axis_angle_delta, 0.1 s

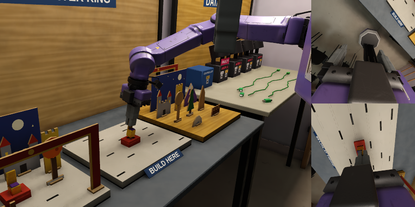R 621 -147 921, 15 5 -99, 87 -48 11, 4. L 368 210 1241, 0 0 -100, 0 -100 0, 94. Base. Camera 395 660 1283, 17 -93 -33, -98 -19 4

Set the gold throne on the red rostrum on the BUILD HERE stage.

right position: 0.1 0.1 -0.2; rotation: -0.01 0.02 -1.00 0.5; gripper: 0.0
left position: 0.0 0.0 0.0
